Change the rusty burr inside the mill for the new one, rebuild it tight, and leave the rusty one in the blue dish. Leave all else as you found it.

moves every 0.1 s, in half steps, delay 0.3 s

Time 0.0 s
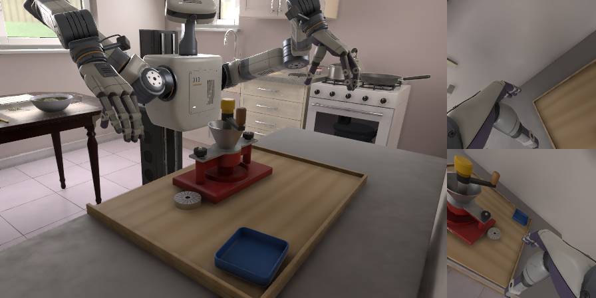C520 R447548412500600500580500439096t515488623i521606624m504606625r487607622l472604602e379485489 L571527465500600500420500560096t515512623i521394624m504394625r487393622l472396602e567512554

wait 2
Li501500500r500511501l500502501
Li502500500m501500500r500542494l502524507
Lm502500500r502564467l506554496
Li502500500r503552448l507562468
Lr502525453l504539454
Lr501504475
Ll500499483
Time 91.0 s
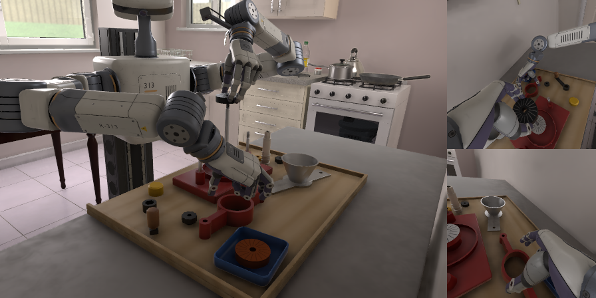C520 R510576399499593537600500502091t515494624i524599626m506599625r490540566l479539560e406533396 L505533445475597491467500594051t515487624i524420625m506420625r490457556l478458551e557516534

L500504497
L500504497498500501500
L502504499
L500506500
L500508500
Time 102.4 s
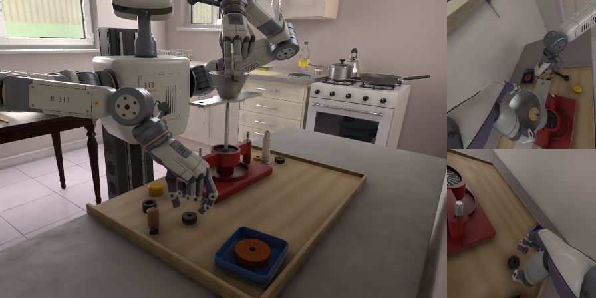C520 R486580392500600501598500479041t515519624i523575626m506574625r490540566l479539560e380526399 L504522445500600500486500599089t514503624i524398625m507401625r490457556l478459551e550502530

L501572502
L500552500
L500536500
hold
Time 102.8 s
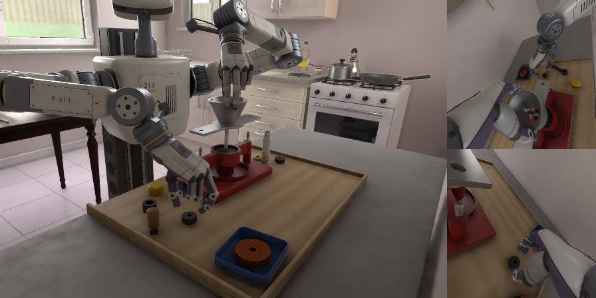C520 R486580392500600501598501479041t515519624i523575626m506574625r490540566l479539560e380526399 L504538445500600500487500599089t514503624i524398626m507401625r490457556l478459551e554510531

L498504501t502476501i498515503
hold
hold
hold
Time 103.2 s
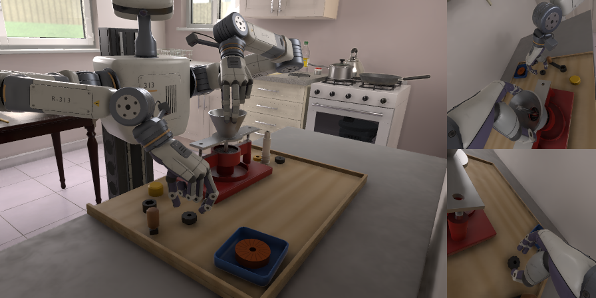C520 R486580393500600501598501479041t515519624i523575626m506574625r490540566l479539560e380526399 L504544445500600500487500599089t514503624i524398626m507401625r490457556l478459551e555514531

L502500499501498504500
L502502499501498507500
L502504499
L502506499
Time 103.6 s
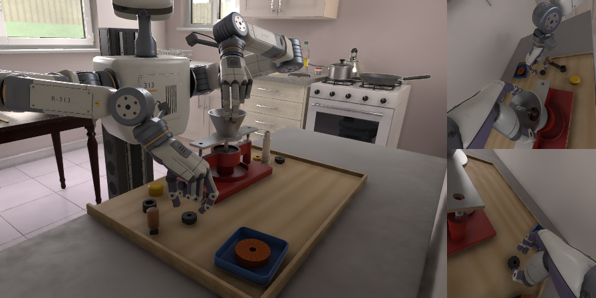C520 R486580393500600501598501479041t515519624i523575626m506574625r490540566l479539560e380526399 L504544446500600500487500599089t515503624i524398626m506401625r490457556l478459551e555514531

L500508500
L500508500
L498506501
hold
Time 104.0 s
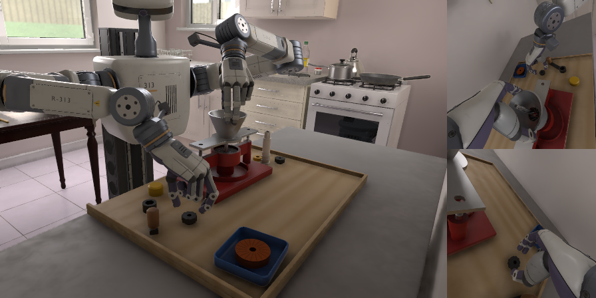C520 R486580393500600501598501479041t515519624i523575626m506574625r490540566l479539560e380526399 L504545445497600501486499599089t515503624i524398626m506401625r490457556l478459551e556515531

hold
L500498500
hold
hold
L500512500e500496503
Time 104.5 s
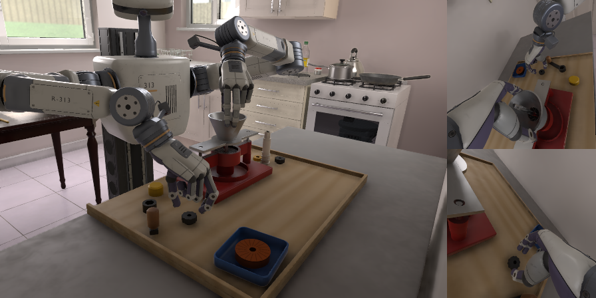C520 R486580393500600501598501479041t515519624i523575626m506574625r490540566l479539560e380526399 L504547445497600501486499599089t515503624i524398626m506401625r490457556l478459551e556516531

L500526500e502504503
L500530500
L500522500t501482501i500511502m500508500
Lt500494501i500504501m500503500
Lt500501500i500499500m500499500
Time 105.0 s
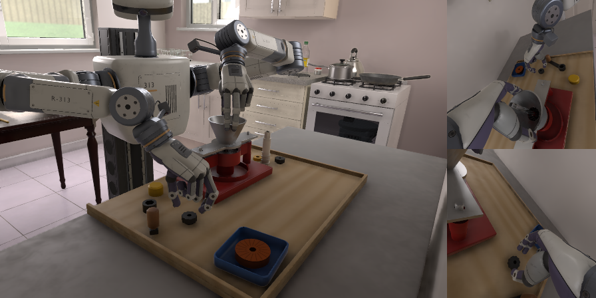C520 R486580393500600501598500479041t515519624i523575626m506574625r490540566l479539560e380526399 L504550445497600501486499599089t515503624i524398626m506401625r490457556l478459551e556516531

Lt500503500i500497499m500496500
Lt500504500m500495500
L500496500t500507499i500498500m500493500r500502504l500500503
L500492500i500497499m500496500r500501504l500501503
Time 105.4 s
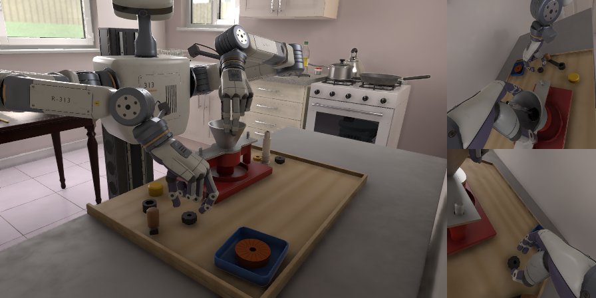C520 R486580393500600501598501479041t515519624i523575626m506574625r490540566l479539560e380526399 L504552445497600501486499599092t515506624i524397625m506400625r490457556l478459551e557518531

L498482501t500503499r500502507l501502506
L502470503500498500500t500491501i500506501m500506500r500501507l501502506
L516460513500496500500t500483501i500515501m500512499
L535458525500492500500t500484501i500514501m500511500
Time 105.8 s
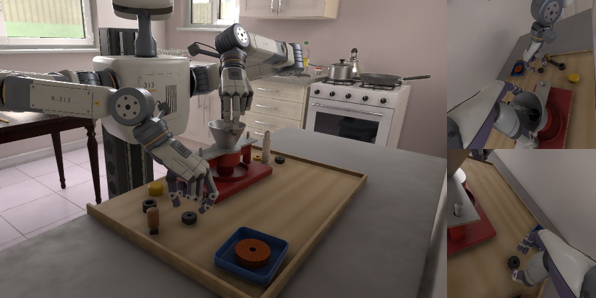C520 R486580393500600501598501479041t515519624i523575626m506574625r490540566l479539560e380526399 L504551445497600501486499599096t515512623i524395624m506394626r490458559l478459554e557517531

L563476547500490500500t500488500i500511500m500512500l500500501
L583500562500490497500t500486500i500511500m500512500
L592526570502492499500t500486500i500511500m500512500e530532602
Re501492502 L592542570502492499500t500493500i500511500m500512500e525538605
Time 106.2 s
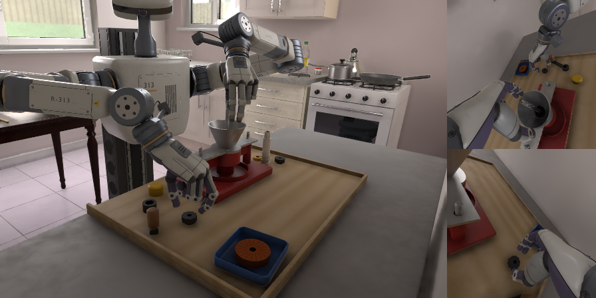C520 R486580392500600501598500479041t515519624i523575626m506574625r490540566l479539560e380526399 L508543448497600500482499598074t515496624i524409626m506405625r490459566l479461559e557515534

L588554566500490500500t500497500i500505500m500510500
L583562562500490497500t500498500i500505500m500505500
L577572559500490497500m500504500
L572578555502492499500t500496499i500504499m500502499
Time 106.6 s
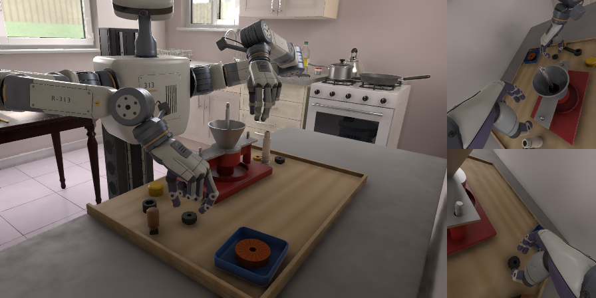C520 R486580393500600501598501479041t515519624i523575626m506574625r490540566l479539560e380525399 L526549462498600500476499597048t515484624i524422626m506420625r490459566l479461559e562520553

L562586546500492500500t500499500i500501500m500501500
L551592539499490498500
L531582524500490497500e494526541
L516564513500490497500
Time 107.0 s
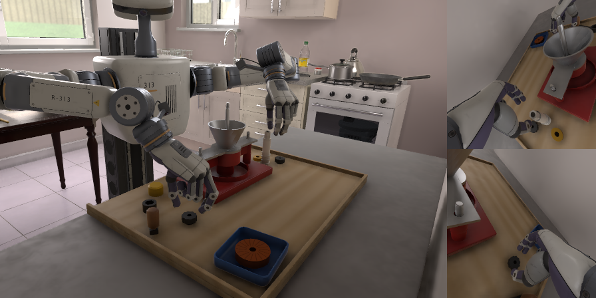C520 R486580393500600501598500479041t515519624i523575626m506574625r490540566l479539560e380525399 L541563473498600500470499595040t515481624i524426625m506425625r490459566l479461559e564530571

L505538503
L501522502500498500500
hold
hold
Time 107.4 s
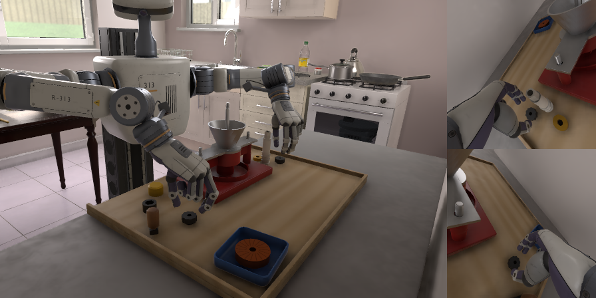C520 R486580393500600501598500479041t515519624i523575626m506574625r490540566l479539560e380525399 L547578478500600500464500593042t515481624i524425626m506425625r490459566l479461559e562537580

hold
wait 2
R499510498497502500500 L499510498
R499520498 L497520500
R499528498 L497526500
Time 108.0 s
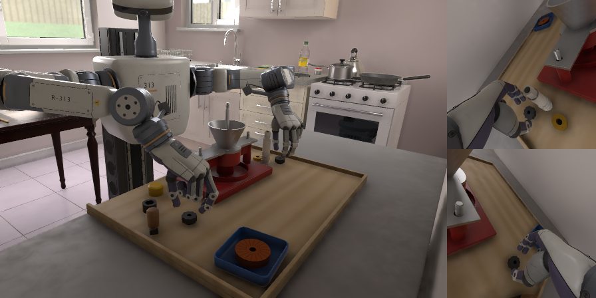C520 R486580393500600501598501479041t515519624i523575626m506574625r490540566l479539560e380525399 L547580478499600500464500593042t515481624i524425626m506425625r490459566l479461559e562538581

R499528498499500498500 L498524501
R500522500 L500522500
R500516500t500507500i500493500m500494500 L500516500t500494500i500507500m500506500
Rt500504500i500497500m500499500 L500508500t500488500i500512500m500512500
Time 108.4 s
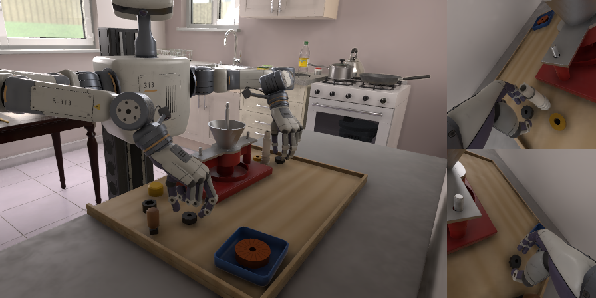C520 R486583392500600500598500478041t515519624i523575626m506574625r490540566l479539560e380526399 L547583478499600500464500593042t515481624i524425626m506425625r490459566l479461559e562539581

R500506500t501511498i500494499m500496499r500500498l500500499 L500504500i500506500
Rt500505500i500493500m500495500r500499500l501500500 Lt500496500i500506500m500505500
Ri500494500m500495500r500500501l501500500 Lt501496499i499504499m500502499
Rt500496501i501500500m500496501r500500501 Lt501488497i499508498m500505498r500500498l500500498
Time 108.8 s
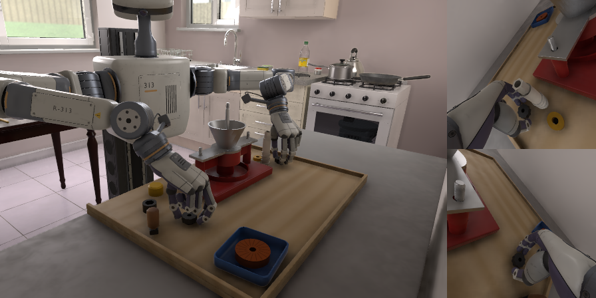C520 R485587392501600499598499478033t515523624i523570626m506571625r490540566l479539560e380527399 L547586478499600500464500593031t515477624i524431626m506430625r490459566l479461559e562540581

R500498500t501507498i500497498m500499499r500500499l500500499 L500500500t502483495i499509497m500507497r500500497l501500497
R500486500t502516496i499494498m500496498r500500497l500500497 L500488500
R501468502t502521494i498491498m500494497 L500468500499498498500t502482495i499510497m499509497r500500497l501499497
R501442514500494500500t501514496i499493498m500495498r500500497 L499438498499488498500r500500497
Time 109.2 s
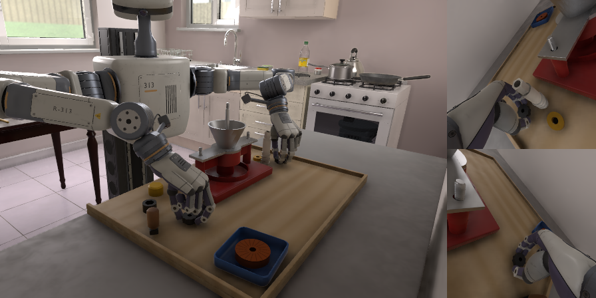C520 R485587392501600499598499478027t515525625i524566626m506568625r490540566l479539560e380527399 L547586478499600500464500593026t515475625i524435626m506433626r490459565l479461559e562540581

R502422529500488500500t501514496i499490498m500492498r500500497l501500498e499472506 L495414497500478500500i498510497l500500498
R504410550500484500500l501500498e501464507 L485398491500470500500t502482495r500500497l500500498
R505412567500484500500t501515496r500500497l500500498 L477394487502470499500t502481495l500500498
R506420582501484502500t501516495m500492497r500500497l500500498 L465396482502470499500t502480494i498510497m500510496r500499497l500499498e502436432
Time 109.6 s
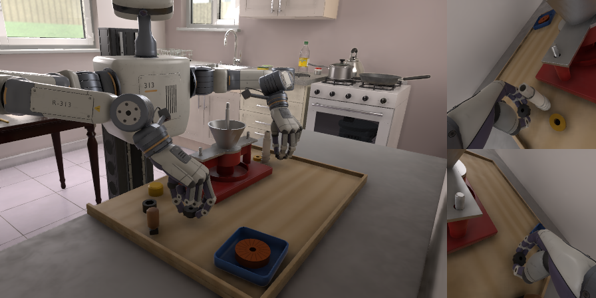C520 R486581393501600499598499479024t516529624i524567625m506568625r490540563l479539557e379526399 L547580478500600500461500592024t515473624i525435625m506434625r490459561l479460555e562538580

R507428586501484502500l500500498 L455404475500470500500t502478493i498512497m500511496l500499498e498432423
R509436592500484500500t501517495i498490497r500501497l500501498 L439416464500470500500t502477493e491428405
R509446592500484500500l500501498 L428432458500470500500r499499498l500499499e484432393
R508468578500484500500t501518495 L418460455500470500500l500499499e475438387
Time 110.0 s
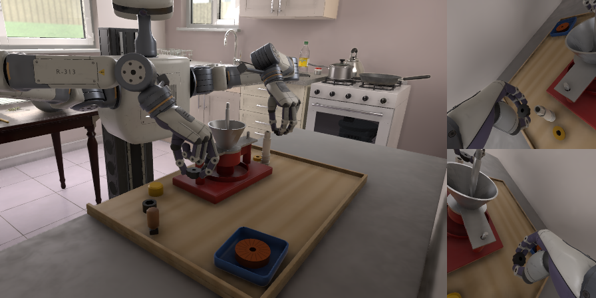C520 R486564405501600499599499489023t516528624i524566626m506568625r490540560l479539554e380519400 L542560476500600500444500583023t515473624i524436625m505434625r490459558l479460553e563529571

R505488557501484502500m499492497r499501499l500501499 L418488455500470500500e470452388
R502510532t502519494m499491497 L435524463501470502500e471464408
R502522512502496499500i499490497r500501499l500501499 L459548474500472500500e474470439
Rt502520494i499489497r500502499 L481550489500482500500e485484468
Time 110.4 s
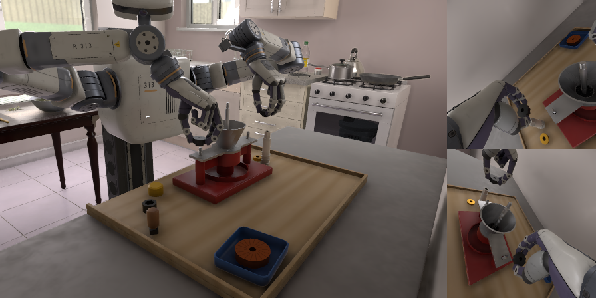C520 R488554423500600499600500500023t515528624i524565626m507568625r490541557l479540552e384513401 L529546468500600499428501569023t515473624i525436626m505434625r490458556l478459551e561515551

R500508500 L493538498e496500488
L500520503
L501508502
hold
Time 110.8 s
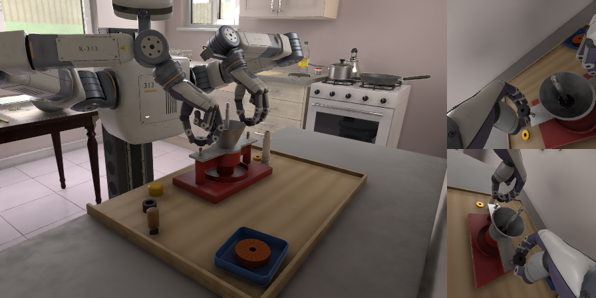C520 R488556427500600499600500505023t515528624i524565625m506567625r490542556l478541551e385513401 L519553462501600500417500555023t515473624i525436626m505434625r490458556l478458551e556509537

hold
hold
hold
R500502500501500502500 L500504500
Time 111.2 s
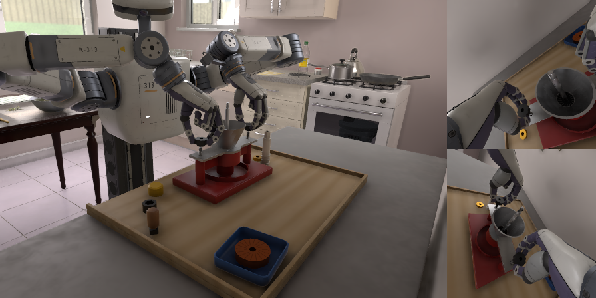C520 R488556427501600500600499505023t515528624i525565626m506567625r490543556l478542551e385513401 L519556463500600500416500555023t515473624i525436626m505434625r490458556l478458551e556510537

R500502500503500500500 L500506497
R500504500504500502500 L500508497
R498504501504500499500 L500508500
R498506501503500500500 L498510501
R498506501 L500510500500498500500t501477493i497513496r500499500
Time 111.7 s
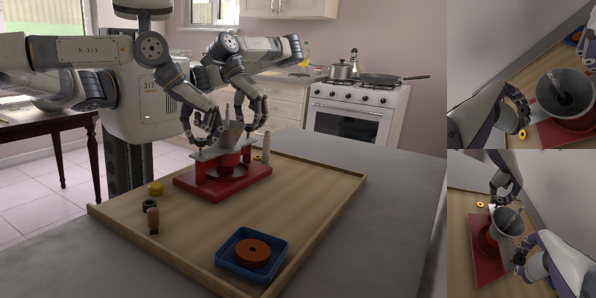C520 R488557427500600501600500505023t515528624i525565626m506567625r490543556l478542551e385513401 L519557462500600500416500555023t515473624i525436626m505434625r490458556l478458551e556510537

R500508500 L500506500
R500510500
hold
hold
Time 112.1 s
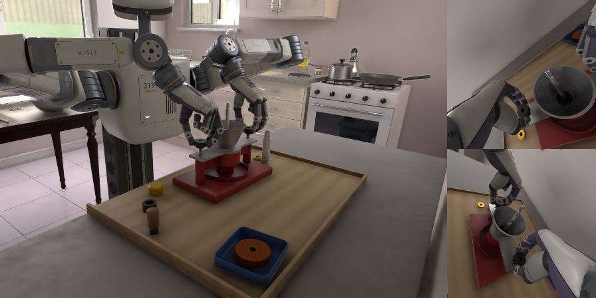C520 R488558427500600502600500505023t515528624i525565626m506567625r490543556l478542551e385514401 L519558462500600500416500554023t515473624i524436626m505434625r490458556l478458551e556511536

hold
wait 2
R500506500 L500506500
R500512500 L500512500
R500516500 L500516500
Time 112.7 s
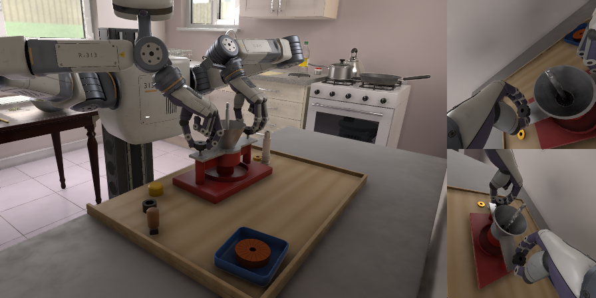C520 R488559427500600502600500505023t515528624i525565626m506567625r490543556l478542551e385515401 L519559462500600500416500554023t514473624i524436626m505434625r490457556l478458551e556511536

R500514500500506500500 L500516500500506500500
R500510500500536500500 L500510500500538500500
R500504500500570503500e516458510 L500504500501572502500
R501500502500594503500t503521493i497488496m500490496 L501502502501594502500
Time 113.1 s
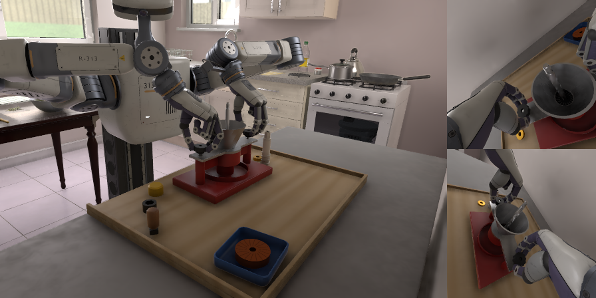C520 R488561427500600503600500505023t515528624i525565626m506567625r490543556l478542551e385516400 L519561462500600500416500554023t514473624i524436626m505434625r490457556l478458551e557512536

R501500502500604503500t503520493 L501502502500602500500t502478493i498511496e526544584
R500500500500586503500t502510498i499495499m500495499 L500502500499586498500t501489497i499506498m501505498
R499500498500556503500t500499500i501500500m500501500 L502502499497556500500t499500500i500499500m500499500
R499500498500510500500t500498500i501502500m500503500e509488505 L502502499498516501500t499502500i500498500m500497500
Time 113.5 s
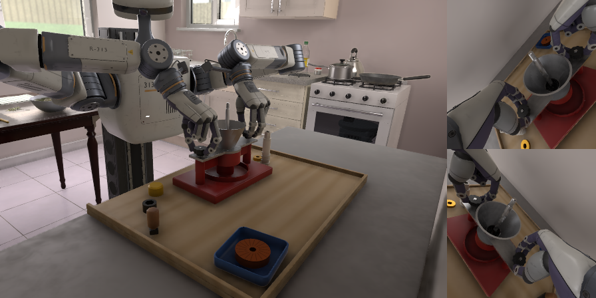C520 R488562427500600503591501458023t515528624i524565625m506567625r490543556l478542551e388510402 L519561463500600501451499587023t514473624i524436626m505435625r490457556l478458551e561518545

R499500498500470500500t500496500i500504500m500504500 L502502499501480502500t499504500i500496500m499495500
R500500497505452493500t500495500i499507500m500506500r500499502l500499502 L502500499495464507500t500505500i499492500m500493500r500501502l500501502
R501498494510456484500t500495500m500503500r500499504l500499503 L504498499487466516500i499492500m501496500r500501504l500501503
R502498493515466478500t500497500i499503500m501500500r500497505l501497504 L508498501481472521500t501501500i500496500r500503505l501503504
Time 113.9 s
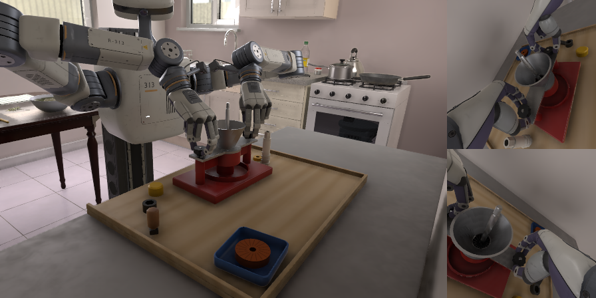C520 R488562427500600502576501435027t515526624i525567626m506570625r490543556l478542551e395503404 L519562463500600500479500598028t514476625i524434626m505433625r490457556l478458551e563523554

R505496493519470475500r500499506l501499505 L510498503477474523500r500501506l501501505
R505498493515480480500i500499500 L517498502484480518500
R502498496507490489500r500500504l500500503 L533500500492488509500r500500504l500500503
R502500499 L540500486t500498500
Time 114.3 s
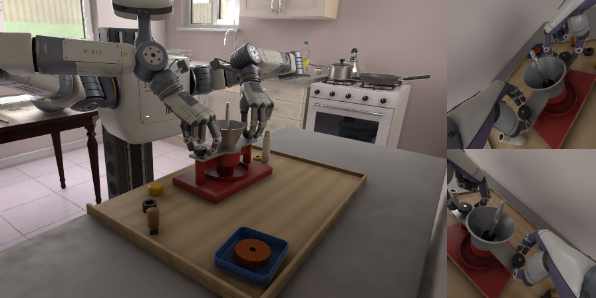C520 R489562426509599511591496459037t515521624i524573626m506573625r490541560l478539554e385511402 L520561462491599490458505590038t514480625i524427626m506428625r490460560l478461554e563524556

Rt500502500r500500502l500500502 L539502469r500500502l500500502
R511502507501500502500 L518502455t501494499e499494470
R524502517t501503500r500500501 L493502449t503494499
R537502514t501504500e546482497 L472500461t505495499
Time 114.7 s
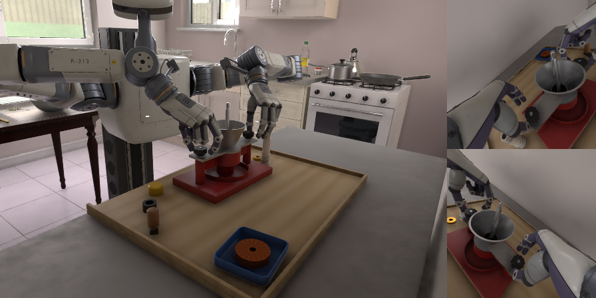C520 R489561426515598516593492465037t515520624i524572626m507572625r490540565l478539558e380517401 L526561461486598483450508587040t513483625i524427626m506428625r490460565l478461558e564528561

R548502500t501506500e549480497 L457500481t507498500
R544502478t499507499 L455502510t506502501
R529500459t497507499 L459502532t503505502
R502500455t496504499 L479502545t500508502
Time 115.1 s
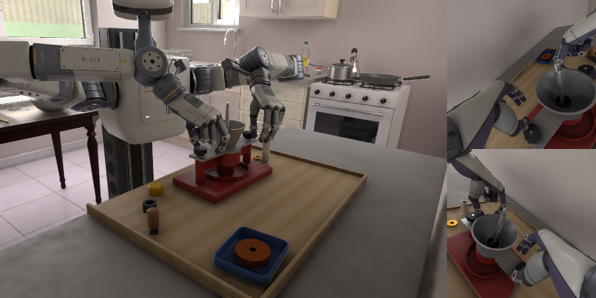C520 R494562428514598517593493465040t517517625i524572626m507572625r490540566l478539559e385515400 L525561453486598483451508587031t514473623i524427626m506428625r490459566l478460559e564527554

R477500462t495500500 L502502547t496510502
R459502481t496498500 L524502537t495508501
R453502502t497495501 L541502519t494505500
R459502522t499493501 L543502494t494500499
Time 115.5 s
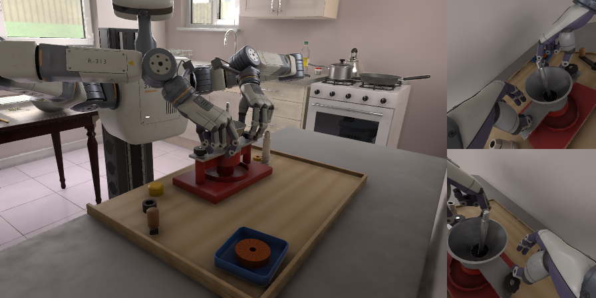C520 R498562421514598517593492465030t516527624i524572626m507572625r490540566l478539559e389515400 L519561458486598483450508586033t521476624i524427626m506428625r490459566l478460559e563526554

R474502538t501492501 L538502470t495497499
R498500545t504493501e510484503 L516502456t497495499
R522500541t506496501e533476500 L496502453t501493499
R539500523t506500500 L473502466t504493500e496484457
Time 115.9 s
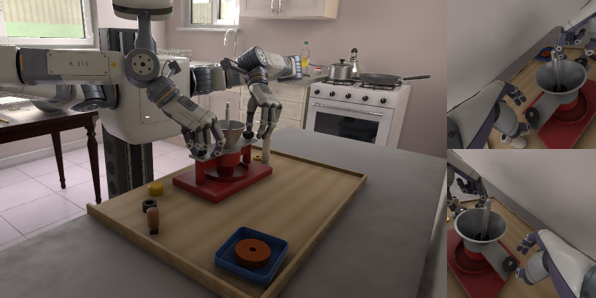C520 R490562422514598517593492465033t510524624i524572626m507572625r490540566l478539559e380518401 L526561461486598483451508587043t514486625i524427626m506428625r490459566l478460559e564528561

R548502500t505503500 L456502484t507495500e496488462
R541500478t502505499 L451500509t508499501e498486484
R526500462t499507499 L456502532t507505502
R501500456t496506499 L478504546t503509502
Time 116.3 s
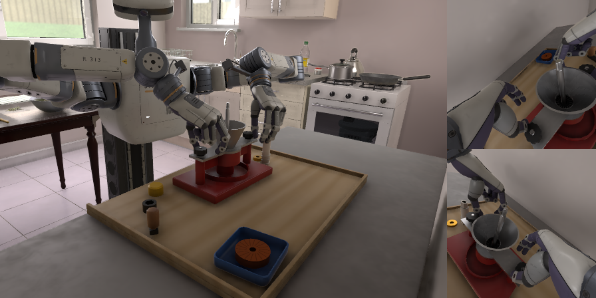C520 R495562429514598517593493465042t516515625i524572626m507572625r490540566l478539559e385514401 L525562453486598483451508587032t509474623i524427626m506428625r490459566l478460559e564527554

R478502459t494503500 L502504547t498512502
R460504478t493499500 L525504534t495510501
R449504500t494495501 L541502519t493506500
R456502522t496492501 L542502495t493501500
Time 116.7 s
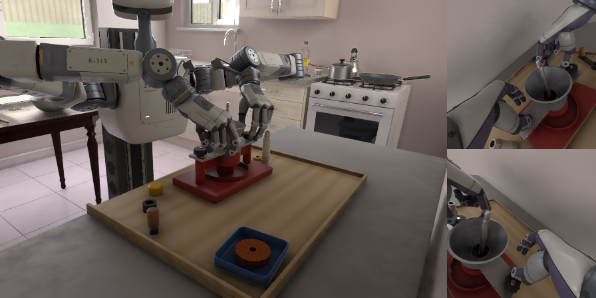C520 R499562422514598517593492465032t520525623i524572626m507572625r490540566l478539559e389514400 L519562458486598483451508587032t521475624i524427626m506428625r490459566l478460559e563525554

R473502540t500491502 L536500471t495497500
R498502545t503493501 L516500456t497494499
R520502541t505496501e530480499 L496502453t501492499
R537502521t506500501e544478498 L474502464t505492499
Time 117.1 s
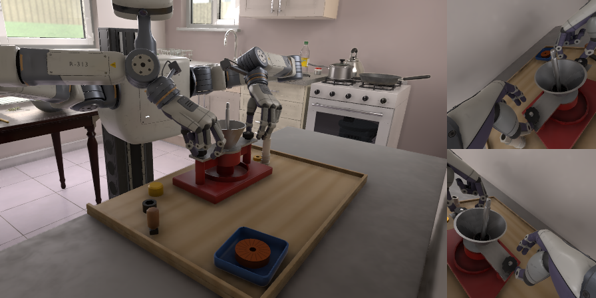C520 R490562422515598517593492465033t509524624i524572626m507572625r490540566l478539559e380518401 L526562461486598483451508587044t514487625i524427626m506428625r490459566l478460559e564528561

R547500501t505503500e549482497 L456502484t507494500
R541500478t503506500e535494495 L452502510t508499501
R526500462t500508499 L456504532t508505502
R501502456t497508499 L478504546t505510502
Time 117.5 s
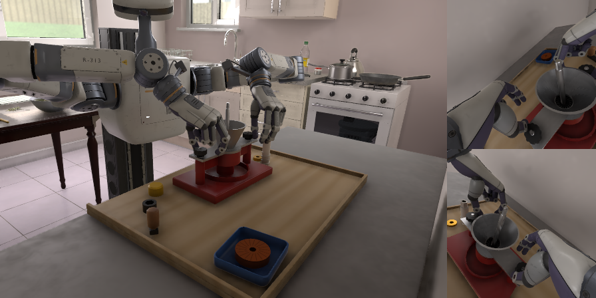C520 R495562428514598517593493465043t515514625i524572626m507572625r490540566l478539559e385515401 L525562453486598483451508587032t509475623i524427626m506428625r490459566l478460559e564528554

R478502459t494504499 L499506550t500514503e502500544
R470502472t493500500 L513504538t494515502e502500544
Rt493495501 Lt491510501
Rt496493501 Lt492505500
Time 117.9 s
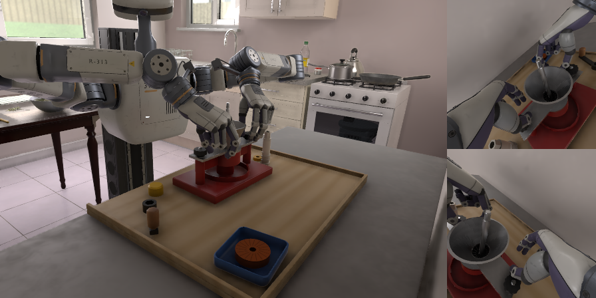C520 R499562422514598517593492465031t520526624i524572626m507572625r490540566l478539559e389514400 L519562458486598483451508587029t523472623i524427626m506428625r490459566l478460559e564526553

Rt498494501 L498502501t496499500
Rt500494501 Lt499496500
Lt501495500
R498500501t502495500
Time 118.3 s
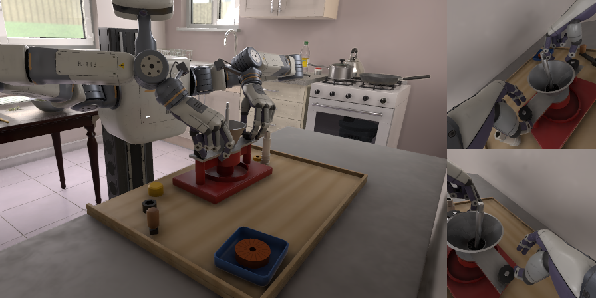C520 R496562419514598517593492465032t513525624i524572626m507572625r490540566l478539559e385516400 L521562462486598483451508587042t515484625i524427626m506428625r490459566l478460559e564527559

Rt503495500
Lt501498499
R494500502t504495501 L504500499t501497499
R477500510t504496501 L521500501
R462500520t504496501 L536500497
R468500533t505497501 L539498479t499495499
